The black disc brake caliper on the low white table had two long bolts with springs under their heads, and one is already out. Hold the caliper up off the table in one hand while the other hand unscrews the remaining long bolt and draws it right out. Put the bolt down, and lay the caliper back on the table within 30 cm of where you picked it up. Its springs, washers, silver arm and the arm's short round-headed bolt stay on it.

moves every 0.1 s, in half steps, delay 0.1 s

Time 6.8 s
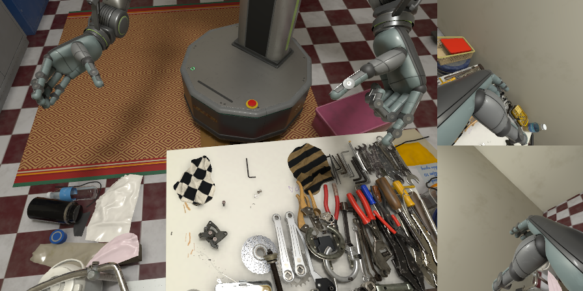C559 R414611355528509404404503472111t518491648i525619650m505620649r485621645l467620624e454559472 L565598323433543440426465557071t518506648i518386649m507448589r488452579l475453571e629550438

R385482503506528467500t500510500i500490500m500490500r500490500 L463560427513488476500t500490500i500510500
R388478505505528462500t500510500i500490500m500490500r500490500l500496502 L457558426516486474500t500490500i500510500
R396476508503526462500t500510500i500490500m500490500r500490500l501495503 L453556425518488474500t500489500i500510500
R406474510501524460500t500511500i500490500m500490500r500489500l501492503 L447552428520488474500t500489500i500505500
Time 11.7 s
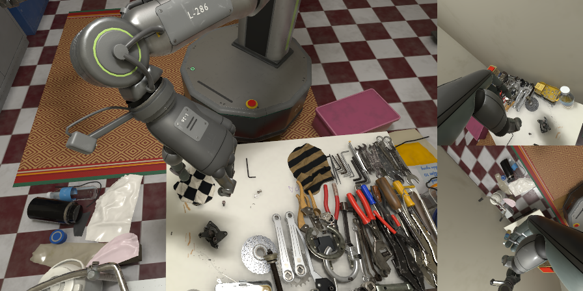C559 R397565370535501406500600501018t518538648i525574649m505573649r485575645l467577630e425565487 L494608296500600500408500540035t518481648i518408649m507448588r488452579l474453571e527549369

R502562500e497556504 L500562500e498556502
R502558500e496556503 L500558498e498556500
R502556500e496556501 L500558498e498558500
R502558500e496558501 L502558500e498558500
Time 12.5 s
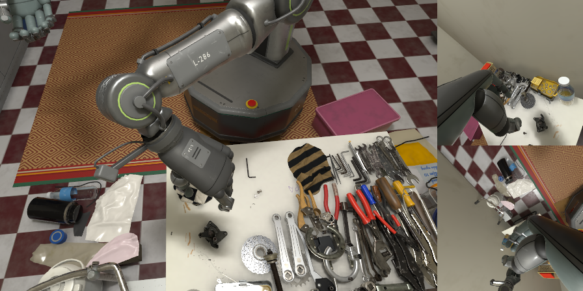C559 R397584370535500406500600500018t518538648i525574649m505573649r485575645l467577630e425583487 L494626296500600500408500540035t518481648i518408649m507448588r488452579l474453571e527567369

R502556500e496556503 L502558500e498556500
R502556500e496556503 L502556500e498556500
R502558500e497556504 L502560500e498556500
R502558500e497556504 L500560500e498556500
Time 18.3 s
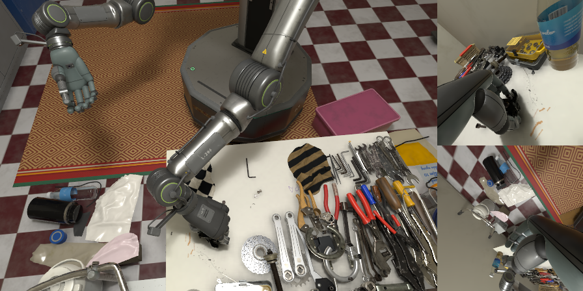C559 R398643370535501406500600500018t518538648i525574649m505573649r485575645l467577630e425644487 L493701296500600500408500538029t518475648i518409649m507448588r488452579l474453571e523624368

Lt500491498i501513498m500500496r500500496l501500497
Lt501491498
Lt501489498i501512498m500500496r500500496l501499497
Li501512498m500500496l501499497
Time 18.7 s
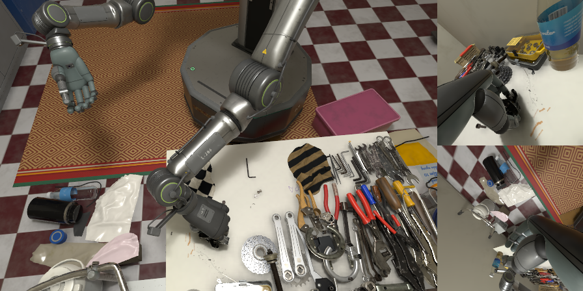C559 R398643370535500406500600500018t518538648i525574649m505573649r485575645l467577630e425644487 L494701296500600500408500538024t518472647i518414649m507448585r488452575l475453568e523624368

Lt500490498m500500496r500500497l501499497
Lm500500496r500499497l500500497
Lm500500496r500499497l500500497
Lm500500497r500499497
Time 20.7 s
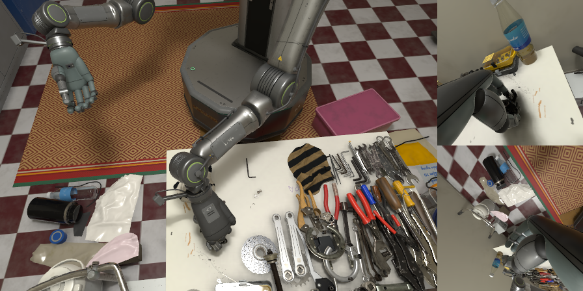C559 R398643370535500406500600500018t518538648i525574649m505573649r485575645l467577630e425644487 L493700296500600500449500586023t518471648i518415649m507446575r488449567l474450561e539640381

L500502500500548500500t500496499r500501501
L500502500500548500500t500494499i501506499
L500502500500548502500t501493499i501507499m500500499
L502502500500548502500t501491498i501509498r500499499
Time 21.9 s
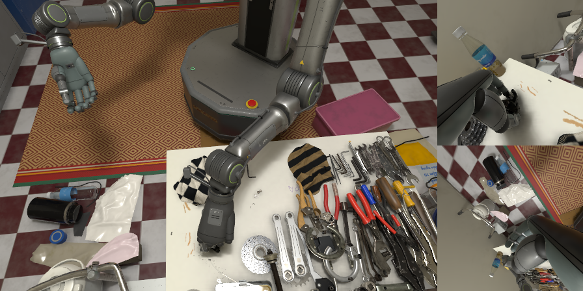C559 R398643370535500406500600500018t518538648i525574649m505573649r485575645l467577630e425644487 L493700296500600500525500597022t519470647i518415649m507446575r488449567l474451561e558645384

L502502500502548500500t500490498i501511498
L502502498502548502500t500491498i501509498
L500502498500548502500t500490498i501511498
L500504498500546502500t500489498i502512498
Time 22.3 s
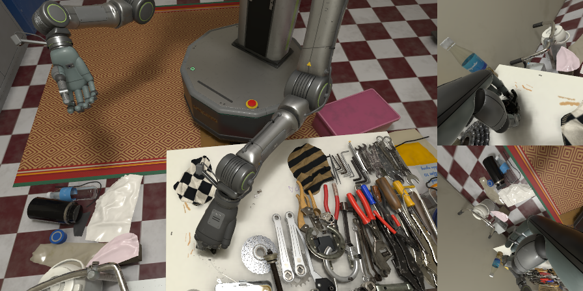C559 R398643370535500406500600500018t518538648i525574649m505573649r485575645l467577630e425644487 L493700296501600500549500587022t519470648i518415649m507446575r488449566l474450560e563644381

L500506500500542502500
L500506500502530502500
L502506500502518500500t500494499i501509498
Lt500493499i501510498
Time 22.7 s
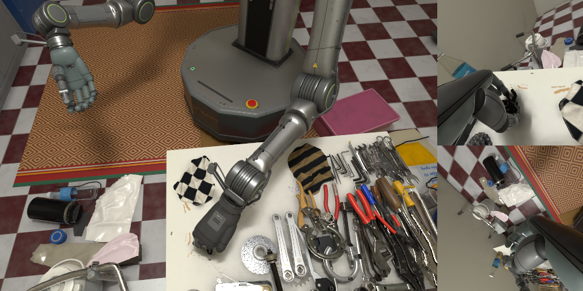C559 R398643370535500406500600500018t518538648i525574649m505573649r485575645l467577630e425644487 L493700296500600500568500574022t519470648i518415649m507446575r488449566l474451560e566642378

Lt499497499i500506499
Lt500495499i501507499
L502504500500500500500t500493498i501509498
Lt500494499i501507499
Lt500498500i500502500
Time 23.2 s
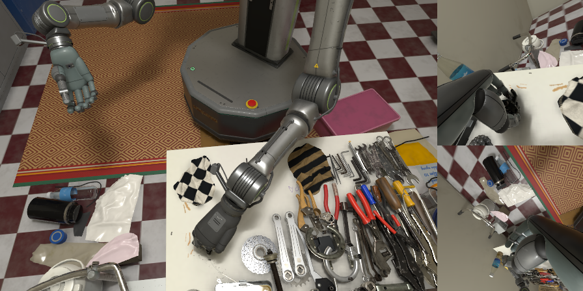C559 R398643370535500406500600500018t518538648i525574649m505573649r485575645l467577630e425644487 L493701296500600500570500571023t519471647i518415649m507446575r488449566l474451560e567642377

L500504500t500501500i500499500
Lt500501500
Lt500501500i500499500
Lt500501500i500499500
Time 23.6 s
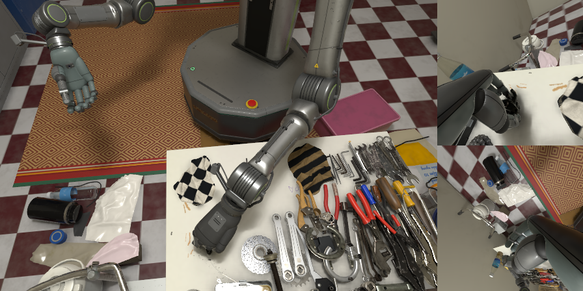C559 R398643370535500406500600500018t518538648i525574649m505573649r485575645l467577630e425644487 L493701296500600500570500571025t519472648i518413649m507446575r488449566l474451560e567642377

Lt500504500i500496500
Lt499509500i500493500m500501504r500502503l501502502
Lt499509500i500493500m500502508r500501504l500501504
Lt499505500i500497500m500502509r501503506l501503505
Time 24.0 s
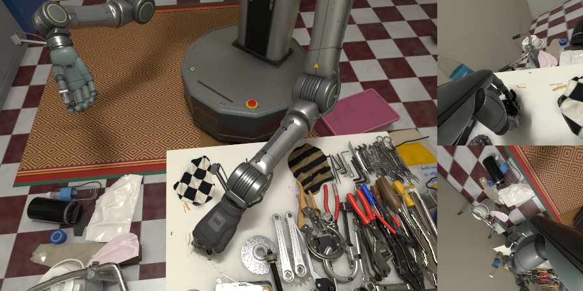C559 R398643370535500406500600500018t518538648i525574649m505573649r485575645l467577630e425644487 L493701296500600500570500571033t518479648i518408649m507447577r488450568l474452562e567642377

Lt500501500i500501500m500500507r500501507l501501506
Lt500499500m500500505r500501505
Lr500499504l500499503
Lm500500502r500500503l500500502
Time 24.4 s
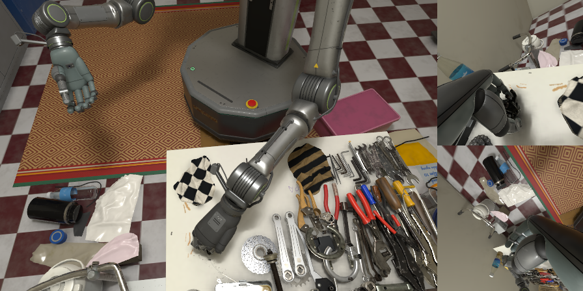C559 R398643370535500406500600500018t518538648i525574649m505573649r485575645l467577630e425644487 L493701296500600500570500571036t518481648i518407649m507448587r488452576l474453568e567642377

hold
Ll501500501
Ll501500501
L500498500
L502474500
L502446500
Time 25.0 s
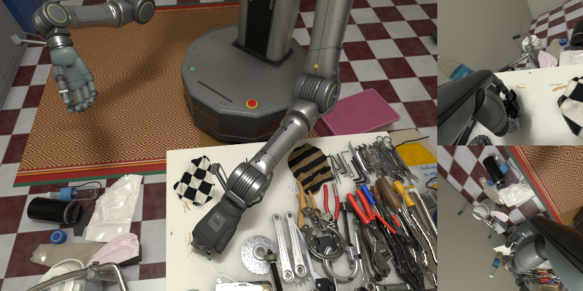C559 R398643370535500406500600500018t518538648i525574649m505573649r485575645l467577630e425644487 L493700296500600500570500571035t518481648i518408649m507448588r488452578l475453571e567642377

L502422498
L500412498
L500408498
L500412500
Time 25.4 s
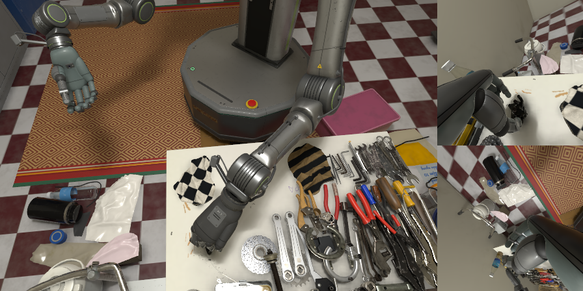C559 R398643370535500406500600500018t518538648i525574649m505573649r485575645l467577630e425644487 L493689296500600499570500571035t518481648i518408649m507448588r488452578l475453571e569641376

L500436500
hold
hold
hold
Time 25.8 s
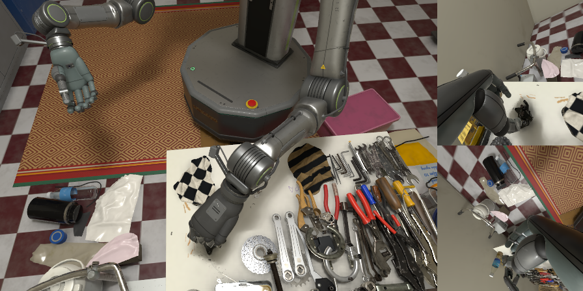C559 R398643370535500406500600500018t518538648i525574649m505573649r485575645l467577630e425644487 L493679296500600500570500571035t518481648i518408649m507448588r488452578l475453571e570640373

hold
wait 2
Lt500503501i500496501
Lt500513502i500485502
Lt500524501i500479501
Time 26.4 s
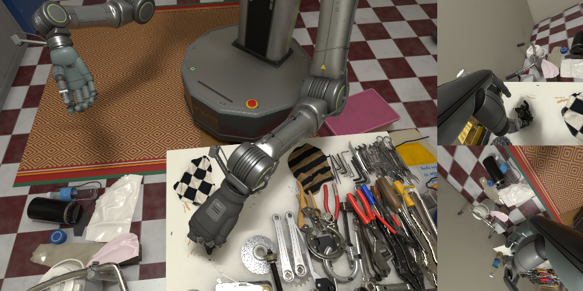C559 R398643370535500406500600500018t518538648i525574649m505573649r485575645l467577630e425644487 L493678296500600500570500571044t518486649i518401651m507448588r488452578l475453571e570639373

Lt500526498i500476497
Lt500518497i500484497
hold
hold
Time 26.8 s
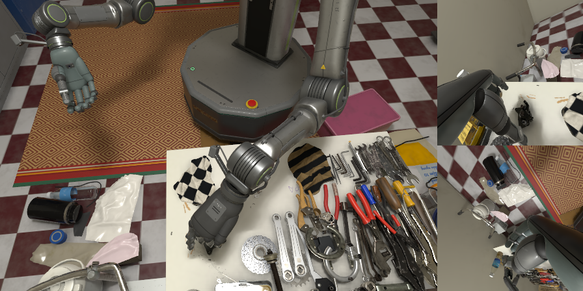C559 R398643370535500406500600500018t518538648i525574649m505573649r485575645l467577630e425644487 L493678296500600500570500571082t518512647i517377648m507448588r488452578l475453571e570639373

hold
L539498523498490500500t500499501i500506502
L578496549494480501500t500495501i500510501
L612494569492472501500t500492501i500512501
L625494577492468501500t500489501i500510500
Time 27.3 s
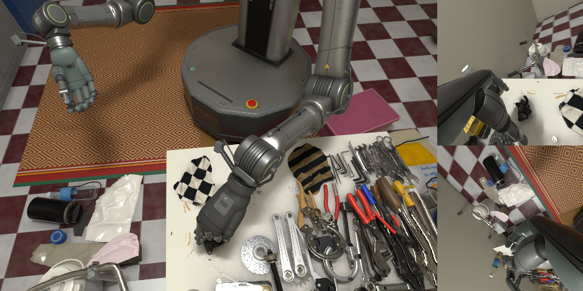C559 R398643370535500406500600500018t518538648i525574649m505573649r485575645l467577630e425644487 L500678300500600498566501575076t518510647i518385650m507448588r488452578l475453571e574641376

L627492579492468501500t500490500i500509500
L629494580492468499500t500495499i500510500
L629494580492468499500t500497499i500510494
L629494580492466499500t500494500i500510488
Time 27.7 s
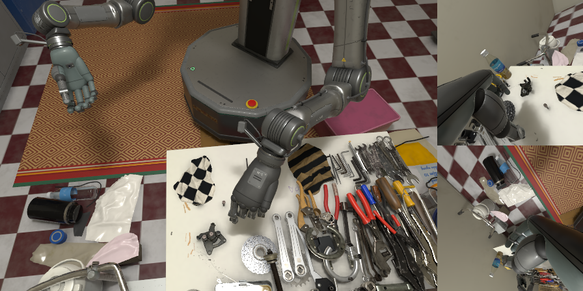C559 R398643371535500406500600500018t518538648i525574649m505573649r485575645l467577630e425644487 L521676313500600492550507586057t518499648i518401648m507448588r488452578l475453571e597646394

L629496580492466499500t500491500i501509484
L629498578492466499500t500491497i502509487
L629502578494468497500t500490490i502509492
R500502498500500500500 L627506577496468497500t500490484i501509497
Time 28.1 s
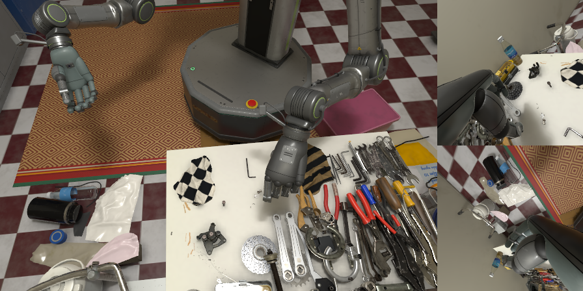C559 R398642371535500406500600500018t518538648i525574649m505573649r485575645l467577630e425644487 L541675326502599488534511594038t518486645i520414630m507448588r488452578l475453571e613644410

L625508577501470496500t501490484i501510500
L625512575503470496500t501490490i501510501
L623516575505470495500t502490495i501505500
L623518573505470495500t501491498i500504499
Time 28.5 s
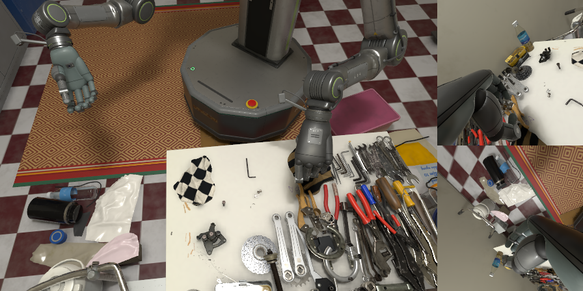C559 R398642370535500406500600500018t518538648i525574649m505573649r485575645l467577630e425644487 L558675336505599488520511597020t519474629i521425630m507448588r488452578l475453571e625640421

L621520573507470495500
L620524570507472495500t501494500i500502500
L620524570509472495500t500498501i500501500
L620526570509472495500t500501500i501503499m500500499r500500499l500500499
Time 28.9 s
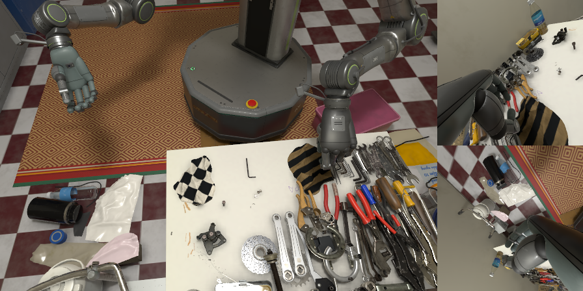C559 R398642370535500406500600500018t518538648i525574649m505573649r485575645l467577630e425644487 L580679349509599493503507600010t520465628i521427630m507448588r488452578l475453571e642629435

L620526570509472493500t500501500i500501500m500500501r500500501l500501500
L620526570509472493500t501497500m500500501l500500501
L620524570509472493500t500495500l500500501
L614524568509472495500t500499499i500501499r500500499
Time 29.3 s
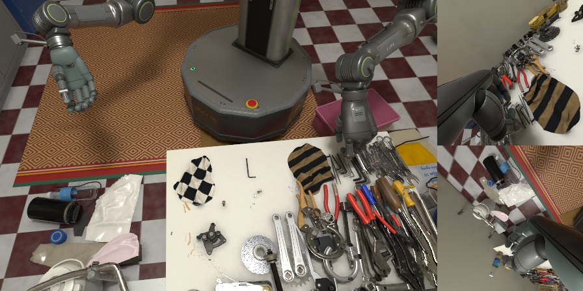C559 R398642371535500406500600500018t518538648i525574649m505573649r485575645l467577630e425644487 L596682359512599498489503599009t521464628i521428630m507448588r488452579l474454571e650620442

L584518550506480497500t500497498i501504498m500500497r500500497l501500498
L549512529t500499500i500499500m500499500r500500499l501500500
Lt500499500i500501500m499500500l501500500
Lt500500501i499498501m500500502r500500501l500500501
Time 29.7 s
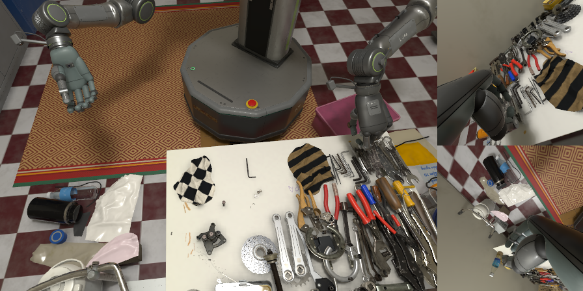C559 R398642371535500406500600500018t518538648i525574649m505573649r485575645l467577630e425644487 L609684367513599503479500598006t521462627i522428629m507448587r488452578l475454571e658609448

Lr500500501
hold
L500508498
L500532500
L502562500
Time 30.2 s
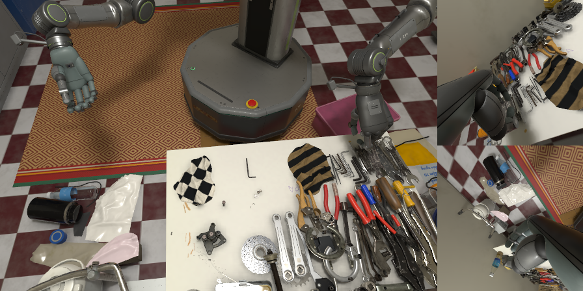C559 R398642370535500406500600500018t518538648i525574649m505573649r485575645l467577630e425644487 L610684368513599503479500598006t521462628i521427630m508448588r488452579l475454571e658609449

L502584502500502498500
L502590502
L501568504
L500542502
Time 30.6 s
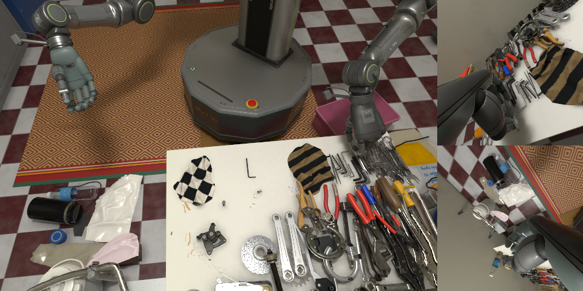C559 R398642370535500406500600500018t518538648i525574649m505573649r485575645l467577630e425644487 L610697368514599503480500598006t521462628i521427630m508448589r488452579l475454571e650617454

hold
hold
hold
hold
L500528498
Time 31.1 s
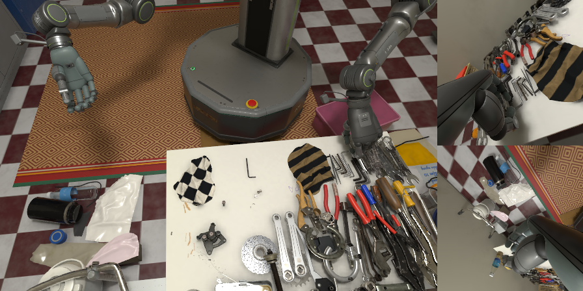C559 R398642370535500406500600500018t518538648i525574649m505573649r485575645l467577630e425644487 L610699368514599503480500598006t521462628i521427630m508448589r488452579l475454571e649618455

L500548498
L500554500
L500542500
L500530500
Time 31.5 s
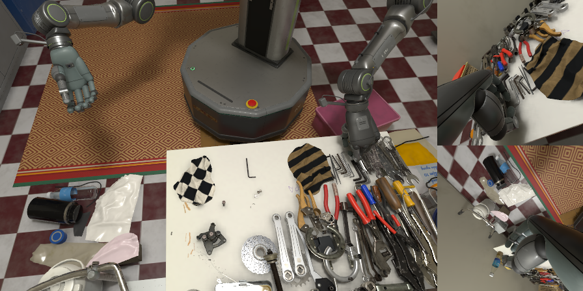C559 R398642370535500406500600500018t518538648i525574649m505573649r485575645l467577630e425644487 L610704368514599503480500598006t521462628i521427630m508448589r488452579l475454571e646621456

L498524500
L498518500
L502516500502500500500
Li500499501
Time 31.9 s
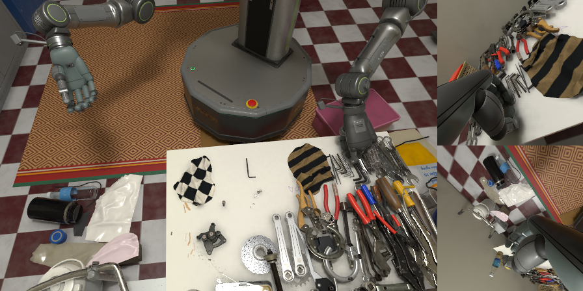C559 R398642371535500406500600500018t518538648i525574649m505573649r485575645l467577630e425643487 L609707368514599502480501598006t521461628i521428629m508448589r488452579l475454571e644623456

hold
Lt500500501
Li499499502
Lt500499501
Lt500496501i500503502
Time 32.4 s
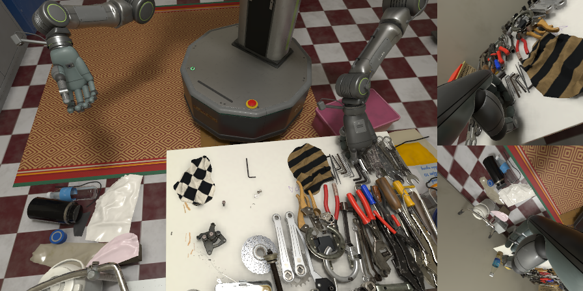C559 R398642371535500406500600500018t518538648i525574649m505573649r485575645l467577630e425644487 L609707368514599502480500598005t521461627i521428628m508448589r488452579l475454571e645622456

hold
Lt500497500i500503501
Lt500497500i500503501
L502512502i500503501
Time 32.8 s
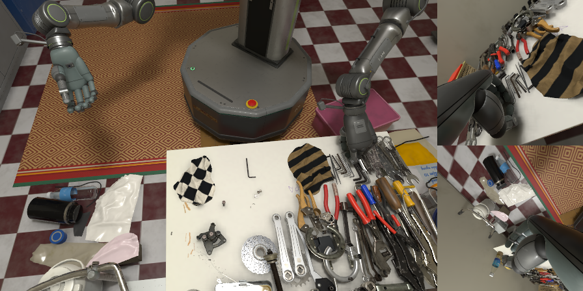C559 R398642371535500406500600500018t518538648i525574649m505573649r485575645l467577630e425644487 L609707368514599502480500598000t521456627i522431628m508448588r488452579l475454571e645622456

Lt500497501
Lt500497501i500503502
Lt500497501
Lt500497500i500503501
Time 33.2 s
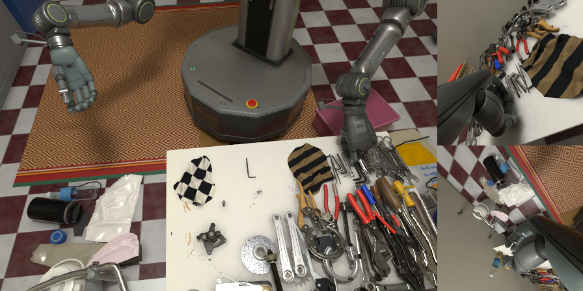C559 R398642371535500406500600500018t518538648i525574649m505573649r485575645l467577630e425644487 L609707368514599502480500598000t520453628i522434629m508448588r488452579l475454571e645622456

Lt501500499i500500501
Lt501497498i501503499m500500497r500500498l500500498
Lt501494497i501505498m500500496r500500496l501500497
Lt501494497i501506498m500500496
Lm500500496r500500496l501499497
